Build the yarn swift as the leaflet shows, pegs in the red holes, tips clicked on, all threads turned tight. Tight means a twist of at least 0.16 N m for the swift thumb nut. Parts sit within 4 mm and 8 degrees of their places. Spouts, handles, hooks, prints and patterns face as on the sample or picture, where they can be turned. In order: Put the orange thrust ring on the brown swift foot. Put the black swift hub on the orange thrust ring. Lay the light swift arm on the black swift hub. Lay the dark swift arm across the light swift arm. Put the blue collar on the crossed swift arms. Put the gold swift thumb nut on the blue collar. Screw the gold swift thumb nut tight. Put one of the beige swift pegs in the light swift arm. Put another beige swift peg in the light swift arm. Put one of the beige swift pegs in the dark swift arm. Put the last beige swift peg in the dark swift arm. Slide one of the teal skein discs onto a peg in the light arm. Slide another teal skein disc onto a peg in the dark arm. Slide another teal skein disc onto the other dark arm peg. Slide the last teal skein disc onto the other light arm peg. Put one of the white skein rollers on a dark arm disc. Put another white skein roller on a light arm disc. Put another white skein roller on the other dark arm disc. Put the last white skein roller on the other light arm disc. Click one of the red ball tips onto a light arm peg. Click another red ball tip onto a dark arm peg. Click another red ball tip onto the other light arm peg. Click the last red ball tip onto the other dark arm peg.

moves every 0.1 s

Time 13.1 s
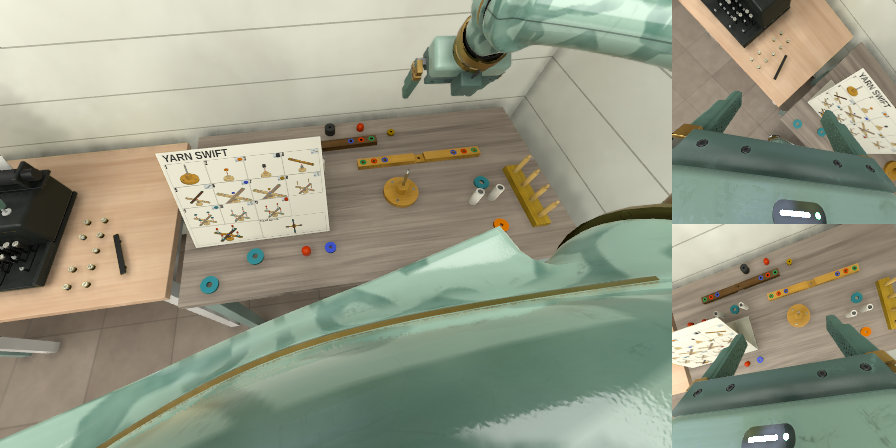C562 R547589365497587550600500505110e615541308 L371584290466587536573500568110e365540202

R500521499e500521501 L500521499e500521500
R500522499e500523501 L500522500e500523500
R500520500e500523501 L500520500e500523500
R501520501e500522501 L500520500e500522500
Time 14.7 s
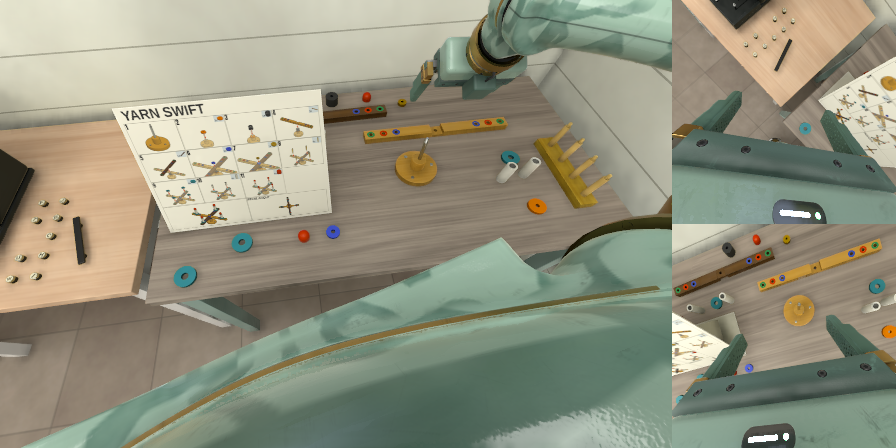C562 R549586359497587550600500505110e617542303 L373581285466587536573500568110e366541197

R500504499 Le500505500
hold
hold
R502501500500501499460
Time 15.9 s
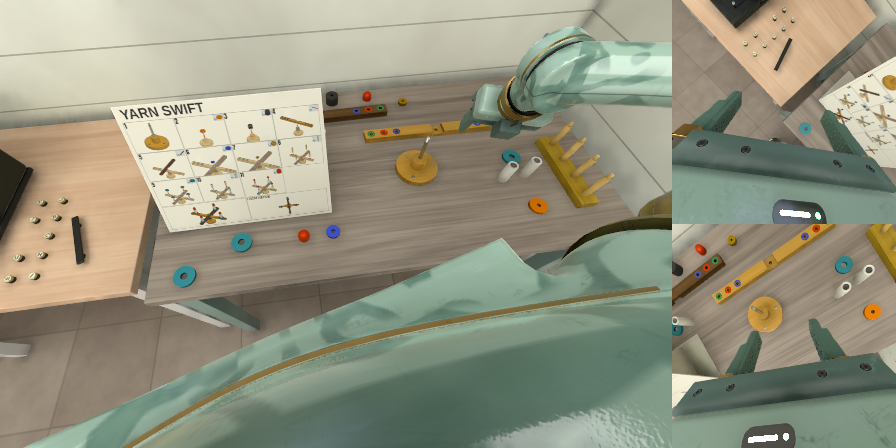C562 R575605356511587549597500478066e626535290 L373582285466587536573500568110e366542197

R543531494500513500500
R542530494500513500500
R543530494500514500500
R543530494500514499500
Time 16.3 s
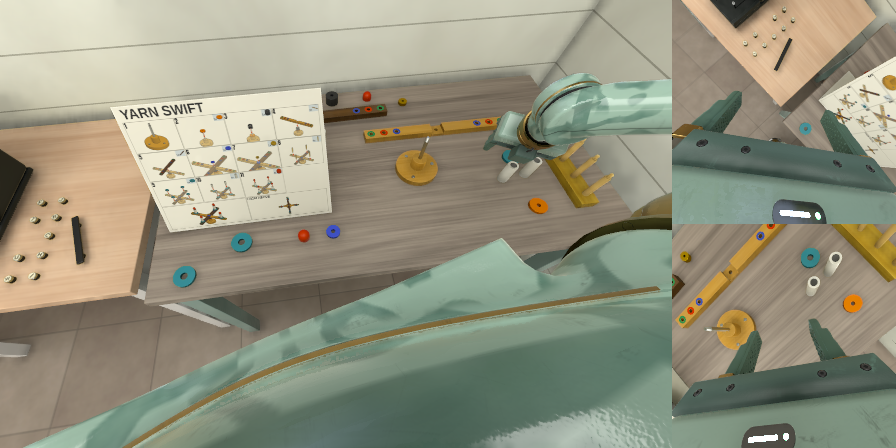C562 R591617354519587546592500461066e627532286 L373582285466587536573500568110e366542197

R542530494500513499500
R542530495500513500500
R542530494500513500500
R542531494500513500500
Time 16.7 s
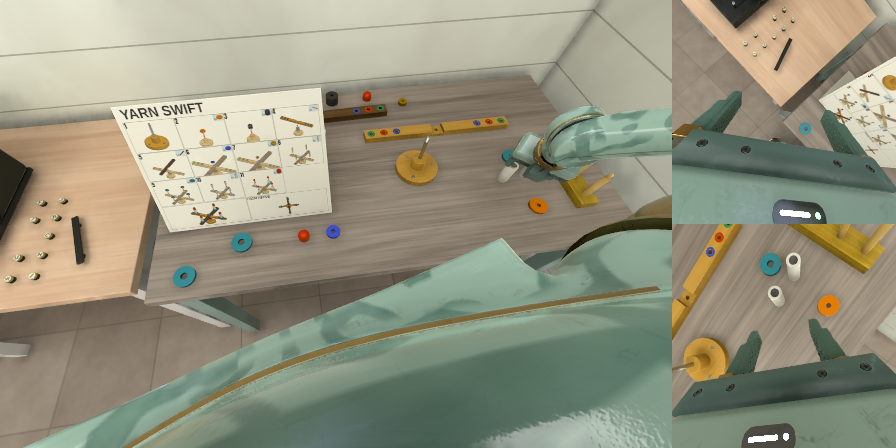C562 R612632351529587541581500442066e627534287 L373582285466587536573500568110e366542197

R542531494500513500500
R542531494500513500500
R540530494500513500500
R536528495500512499500
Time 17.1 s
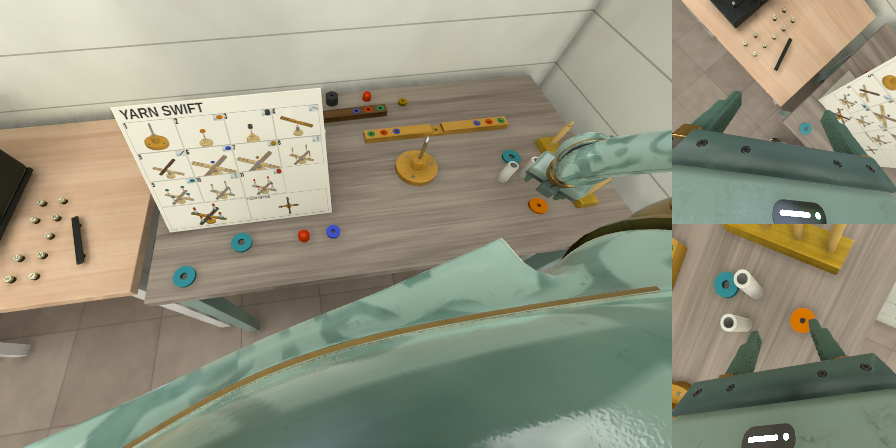C562 R630646349536587534568500427066e625539290 L373582285466587536573500568110e366542197

R525525496500509499500
R515521497500505500500
R507512498
R502503499500501500500
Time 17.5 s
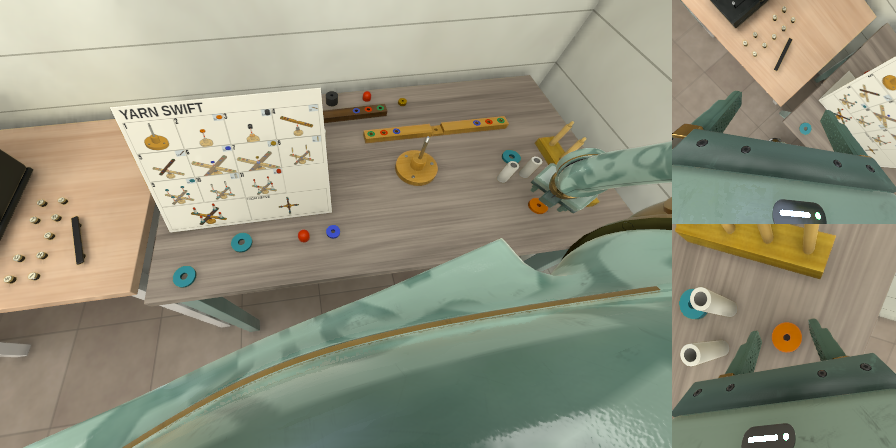C562 R638654347540587531561500421066e624545292 L373582285466587536573500568110e366542197

R499500500
hold
hold
hold
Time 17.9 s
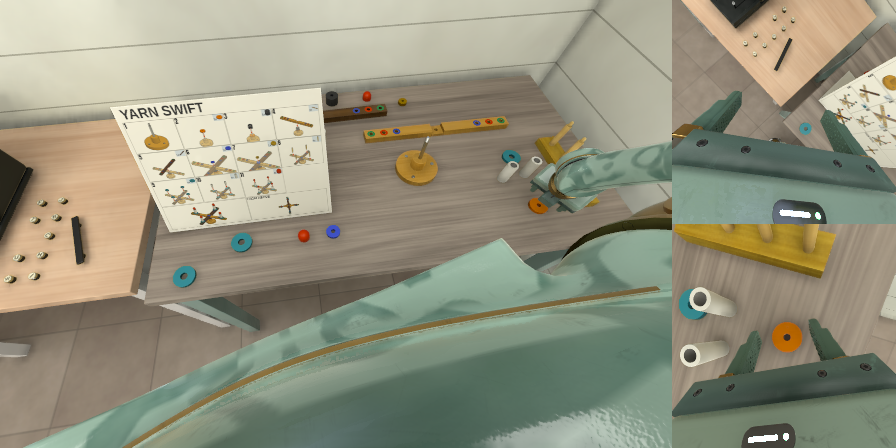C562 R638655348540587530561500421066e624546293 L373582285466587536573500568110e366542197

R499507499
R498514498
R499515498
R500513499
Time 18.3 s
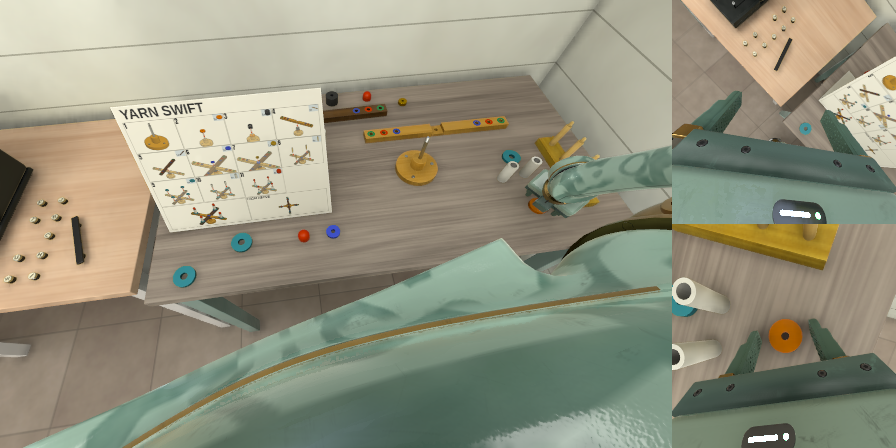C562 R637660347540587530561500421066e622549294 L373582285466587536573500568110e366542197

R500507500
hold
hold
R500500499500499500460
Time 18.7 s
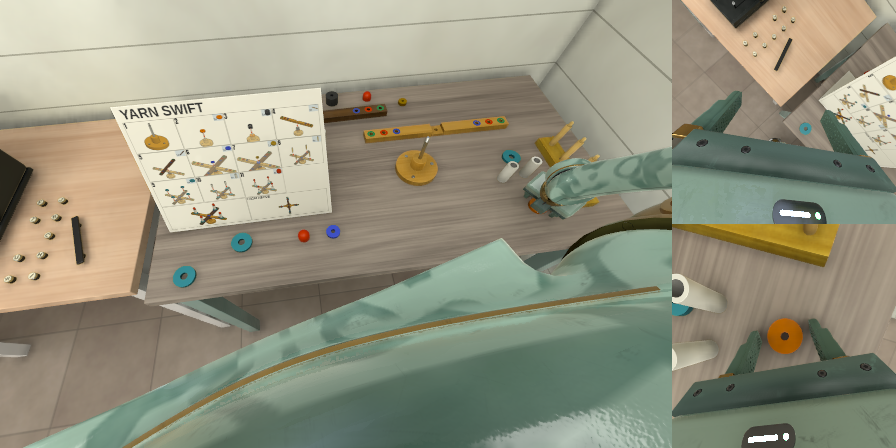C562 R637661347540587530561500421066e622551294 L373582285466587536573500568110e366542197

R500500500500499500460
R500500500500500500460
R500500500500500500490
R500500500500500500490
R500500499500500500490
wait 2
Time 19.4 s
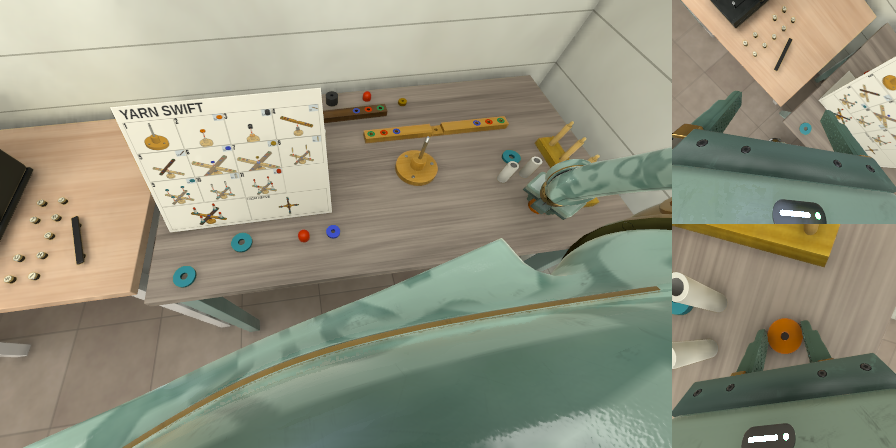C562 R637661347540587531562500421046e622551294 L373582285466587536573500568110e366542197

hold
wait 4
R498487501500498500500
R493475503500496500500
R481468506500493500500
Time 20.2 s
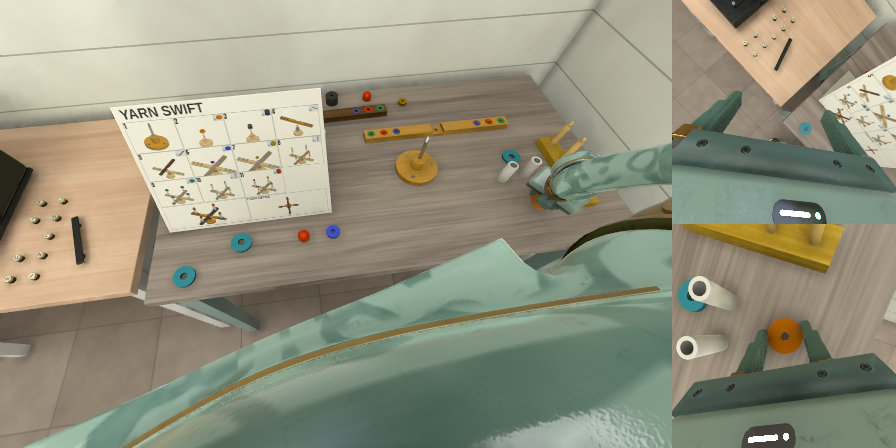C562 R635654348538586532565500424046e623546293 L373582285466587536573500568110e366542197

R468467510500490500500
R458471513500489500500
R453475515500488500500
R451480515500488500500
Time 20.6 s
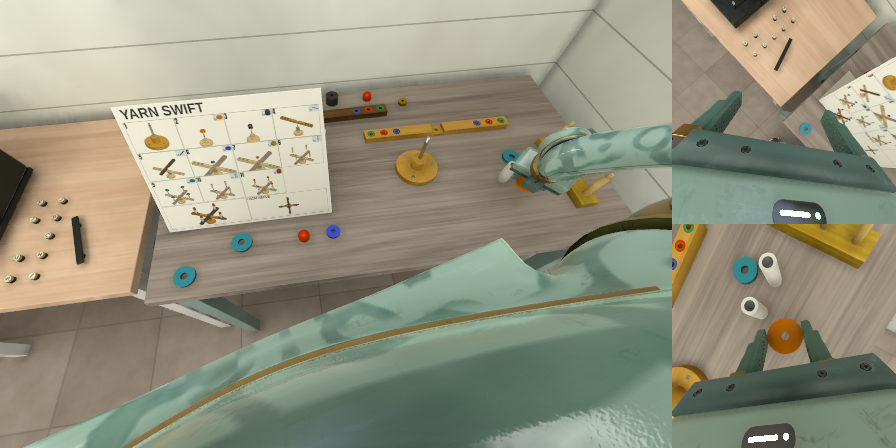C562 R617642354533586538577500436046e625541291 L373582285466587536573500568110e366542197

R450483515500488500500
R449485515500488501500
R448485515500488501500
R448486515500488500500
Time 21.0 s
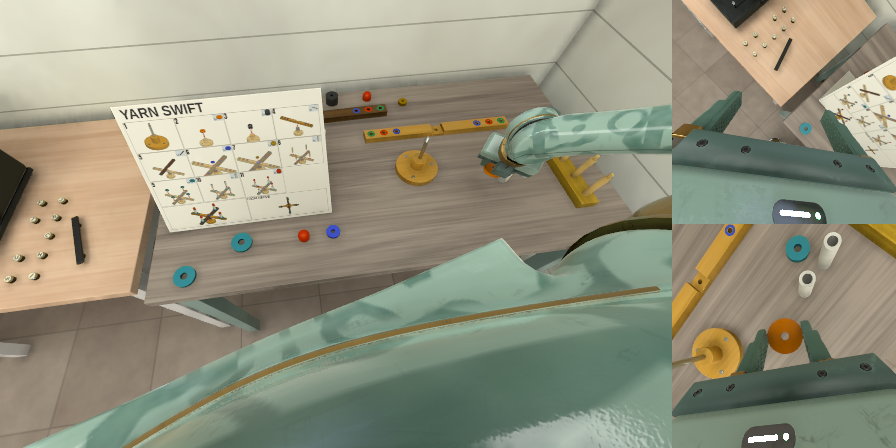C562 R595636360525587543587500450046e623544294 L373582285466587536573500568110e366542197

R448486515500488500500e488512518
R448487516500488500500e487511519
R448486516501488500500e485514519
R449487514500489500500e483516519
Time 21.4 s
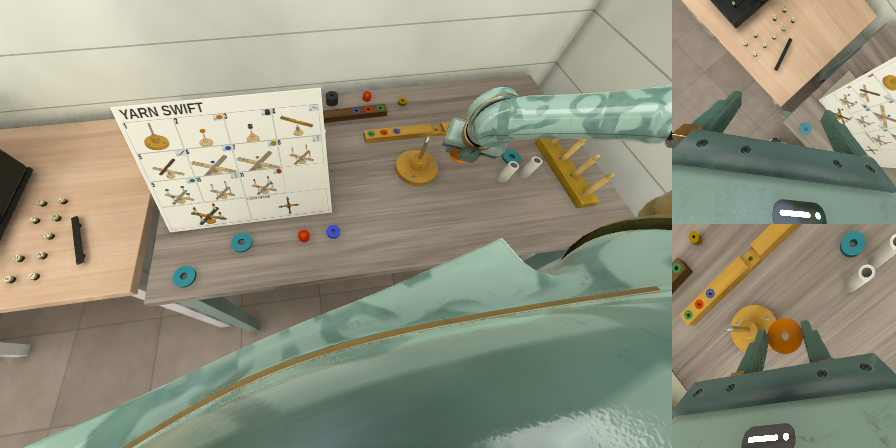C562 R572630367517587547594499467046e617550302 L373582284466587536573500568110e366542197

R452488513500489501500e482513519
R460490511500491501500
R470492508500493500500
R484495505
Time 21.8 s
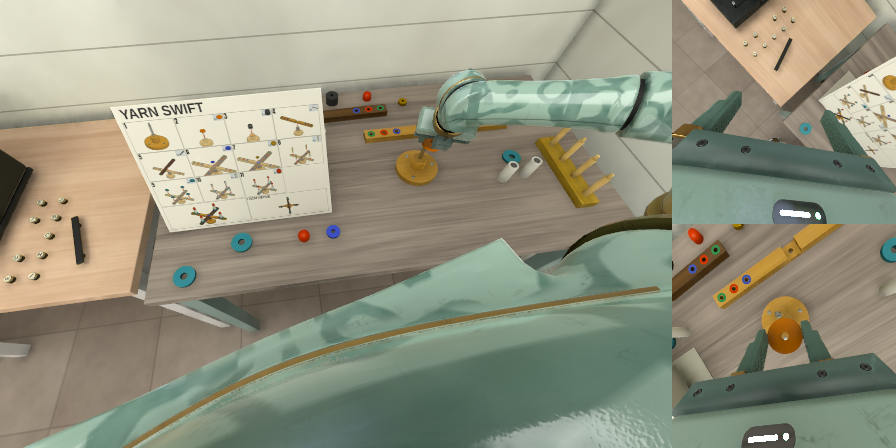C562 R557626371511587548598499478046e610554309 L373582285466587536573500568110e366542197

hold
hold
hold
hold
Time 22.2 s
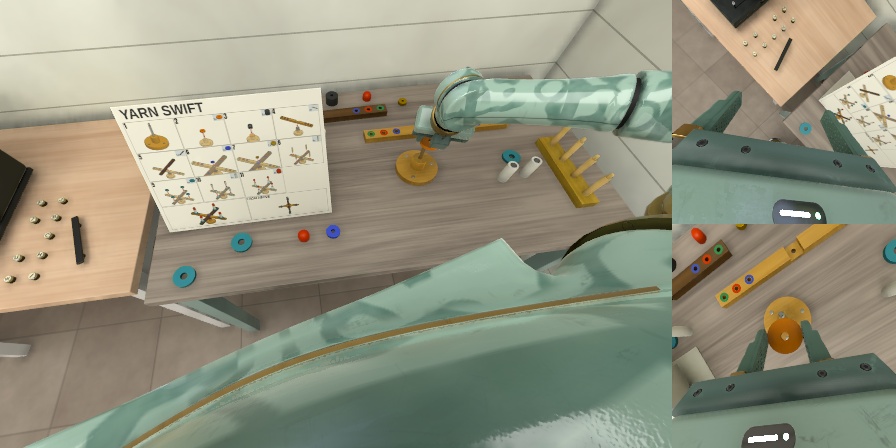C562 R556626371511587548598500478046e610555310 L373582285466587536573500568110e366542197

R502500509
R503502518501499500500
R504504520
R503505517
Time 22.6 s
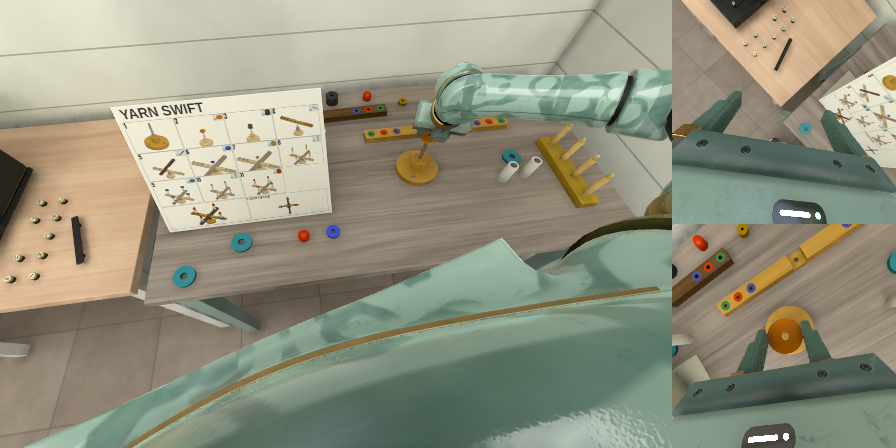C562 R558627378511587549598500479046e608556311 L373582284466587536573500568110e366542197

R502506510
R500508503
R500509500
R500509499
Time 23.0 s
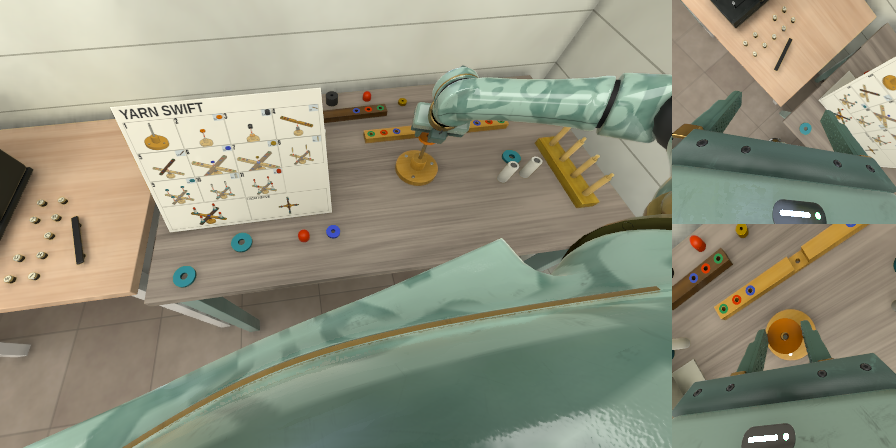C562 R558631380511586549598500479046e606557312 L373582285466587536573500568110e366542197

R500509499
R501510500
R501515500
R500520499500500501500
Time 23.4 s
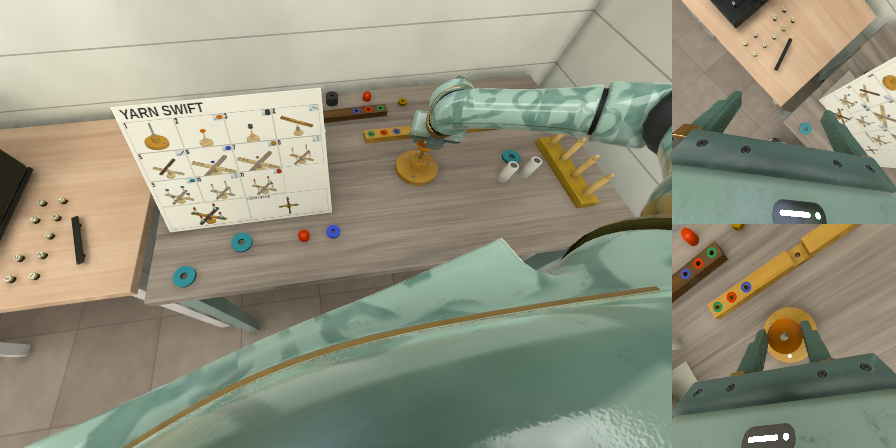C562 R558637380511586549598500479046e605559313 L373582285466587536573500568110e366542197

R500526500
R500527500
R500524499
R500517499
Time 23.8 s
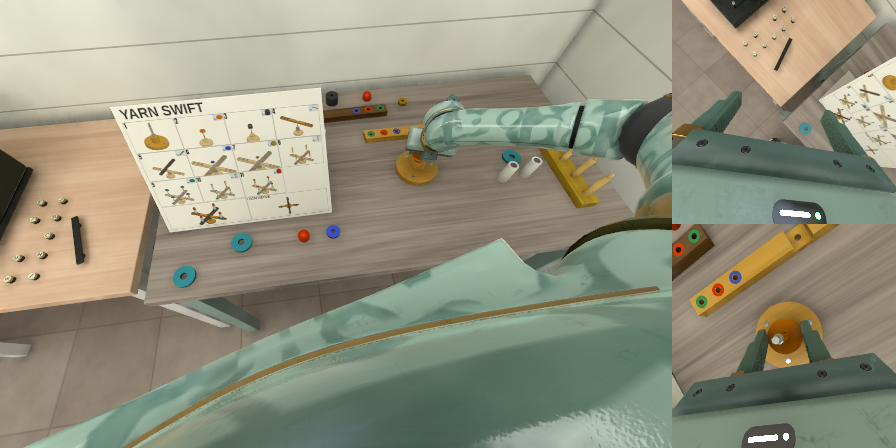C562 R558648380510587549598500479046e602564313 L373582285466587536573500568110e366542197

R500509500
hold
hold
hold
R500501499500500500518
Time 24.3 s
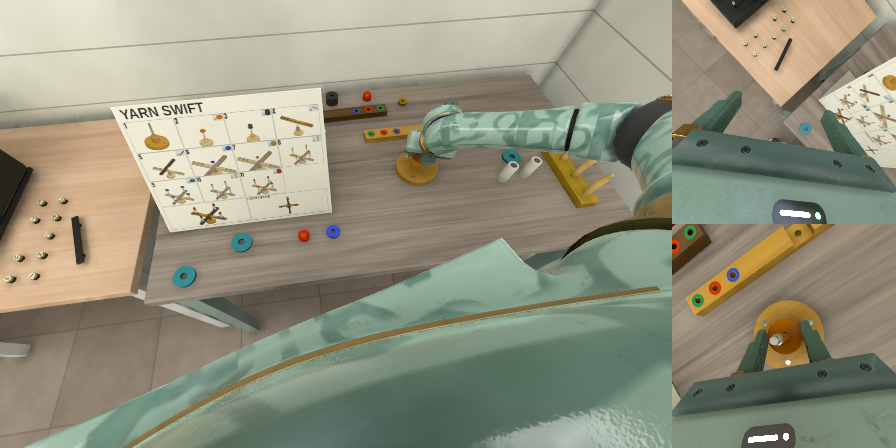C562 R558649380510586549598500479046e602566313 L373582285466587536573500568110e366542197

hold
hold
hold
R500493500
